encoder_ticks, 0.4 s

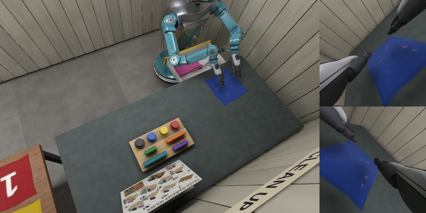R joints 80 21 -46 98 32 -103 49, 638 -123 876, 0 0 -100, 100 -4 0, 29, tips 55 104 74, 27 144 97, 5 153 102. L joints 86 14 -55 91 34 -97 51, 645 54 875, 1 0 -100, -100 5 -1, 27, tips 56 -104 74, 26 -144 96, 4 -149 108. Torso joints 142. Base. Camera 1063 -953 2016, -33 26 -91, 52 85 6
2962,2281,1521,3167,2412,880,2606,29,55,104,74,27,144,97,5,153,102,3027,2202,1426,3080,2439,939,2632,27,56,-104,74,26,-144,96,4,-149,108,142,0,0,2048

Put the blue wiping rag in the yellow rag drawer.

2961,2282,1521,3168,2411,881,2606,29,55,104,74,27,143,97,5,153,102,3028,2202,1427,3079,2440,939,2632,31,68,-92,81,25,-137,104,4,-149,107,142,0,0,2048
